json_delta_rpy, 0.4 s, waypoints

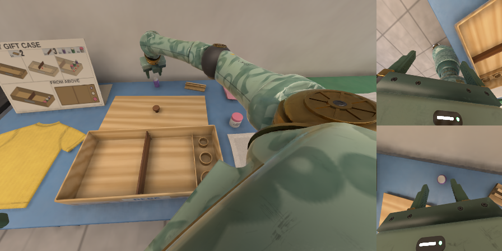R 728 -424 92, 43 -17 -89, -38 -93 0, 55. L 381 198 232, 1 0 -100, -1 -100 0, 110. Base. Head -48 52. Camera 148 -56 490, 41 -46 -79, -74 -67 0

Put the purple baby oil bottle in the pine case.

{"right": {"position": {"x": 16.8, "y": -12.3, "z": -56.3}, "rotation": {"roll": 0.0, "pitch": -0.1, "yaw": 0.0}, "grip": 0.47}, "left": {"position": {"x": -0.2, "y": 0.0, "z": 0.1}}, "base": {"forward": 0.0, "left": -0.1, "turn_left": 0.0}, "head": {"pan": 0.1, "tilt": 0.0}}
